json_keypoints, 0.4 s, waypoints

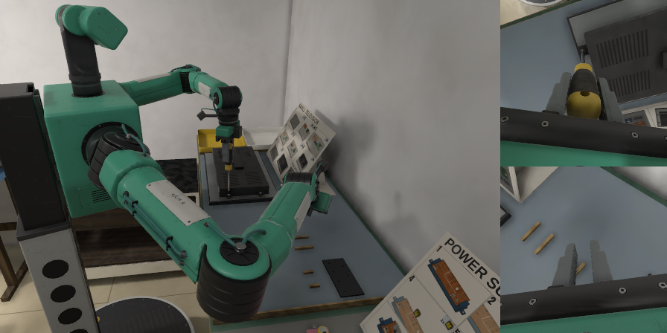R 588 -348 137, 62 36 -70, 50 -87 0, 18. L 455 -27 202, 0 1 -100, 73 68 1, 32. Base. Camera -5 -965 684, 45 77 -45, 87 -49 3
{"right": {"points": [513.5, -391.3, 221.0, 578.1, -331.6, 137.2, 597.1, -364.6, 137.0]}, "left": {"points": [454.3, -27.7, 321.7, 473.7, -8.9, 201.8, 435.4, -44.6, 201.5]}, "base": [0.0, 0.0, 0.000]}

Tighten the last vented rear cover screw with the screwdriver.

{"right": {"points": [512.8, -391.2, 221.8, 577.6, -331.6, 138.0, 596.6, -364.5, 137.9]}, "left": {"points": [454.3, -27.4, 325.5, 454.8, -17.5, 205.5, 452.7, -37.4, 205.5]}, "base": [0.0, -0.1, 0.000]}
